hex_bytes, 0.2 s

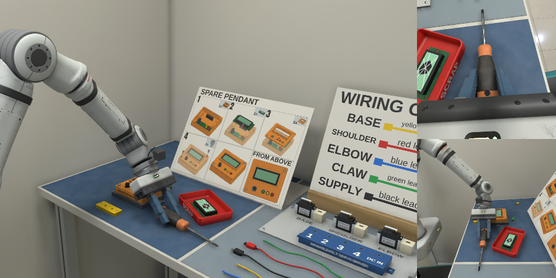R -85 546 975, 49 76 -43, -66 0 -75, 32. Camera 566, 1 32 95, 100 -2 0

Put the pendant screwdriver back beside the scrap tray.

7FA800806800800800834
